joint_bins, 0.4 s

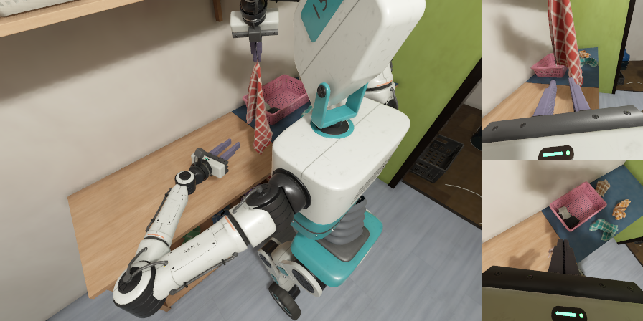R joints 156 5 -114 74 -54 106 99, 429 -93 450, 35 -36 -87, -72 -70 0, 2. L joints 55 80 -71 129 155 -24 -84, 391 87 187, 27 -94 -20, -96 -28 0, 30. Torso joints 301. Base. Camera -118 419 773, 54 -38 -75, -66 -75 -9

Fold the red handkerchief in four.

128 128 128 128 128 128 128 0 134 122 125 127 119 131 139 60 128 128 128 128
